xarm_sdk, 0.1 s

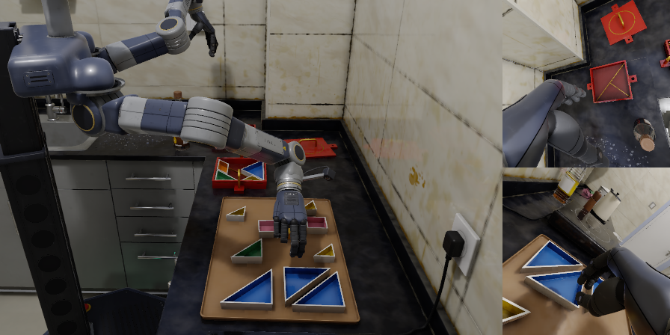R 445 -524 77, -14 -27 -95, -40 -86 31, 9, tips 15 35 124, 23 59 125, 7 59 125, -10 40 66, -21 39 60. L 515 377 382, -38 0 -93, -93 0 38, 96, tips 15 12 123, 21 -106 124, 4 -106 125, -13 -107 122, -28 -104 102. Base. Camera 26 -1188 684, 37 81 -45, 91 -41 0
right.set_servo_cartesian([444.7, -524.0, 77.1, 162.1, 0.7, -25.1])
right.set_gripper_position(79)
right.move_thumb(15.2, 34.9, 124.0)
right.move_index(23.2, 58.9, 124.9)
right.move_middle(6.7, 58.7, 125.1)
right.move_ring(-9.7, 39.7, 65.9)
right.move_little(-21.5, 39.3, 59.6)
left.set_servo_cartesian([515.0, 376.9, 382.0, 157.9, 0.1, -89.8])
left.set_gripper_position(850)
left.move_thumb(15.1, 12.0, 123.1)
left.move_index(21.1, -105.7, 124.2)
left.move_middle(4.0, -106.2, 125.3)
left.move_ring(-12.5, -106.9, 121.5)
left.move_little(-28.1, -104.4, 102.2)
base.move(0.0, 0.0, 0.0)

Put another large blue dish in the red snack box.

right.set_servo_cartesian([444.6, -525.8, 65.6, 161.5, 0.4, -26.7])
right.move_thumb(15.3, 34.8, 124.0)
right.move_middle(6.7, 59.2, 124.9)
right.move_ring(-9.7, 39.8, 65.7)
right.move_little(-21.4, 39.4, 59.4)
left.set_servo_cartesian([514.9, 377.3, 382.1, 157.9, 0.0, -89.8])
